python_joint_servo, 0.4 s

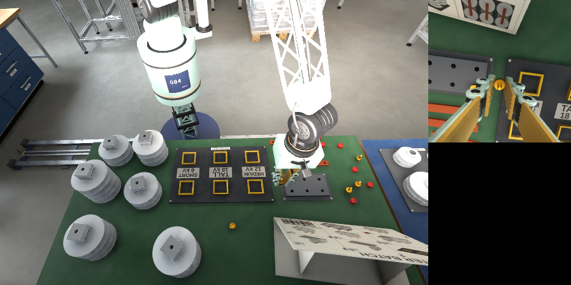R joints -17 53 96 -1 32 37, 820 233 100, -1 -1 -100, -33 -94 2, 21. Torso joints 202. Base. Camera 1078 -78 852, -56 14 -82, 32 94 -6
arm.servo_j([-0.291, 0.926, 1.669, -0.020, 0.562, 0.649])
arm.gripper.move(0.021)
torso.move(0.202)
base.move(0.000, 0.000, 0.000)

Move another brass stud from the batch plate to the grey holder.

arm.servo_j([-0.332, 0.956, 1.576, -0.002, 0.609, 0.673])
arm.gripper.move(0.000)
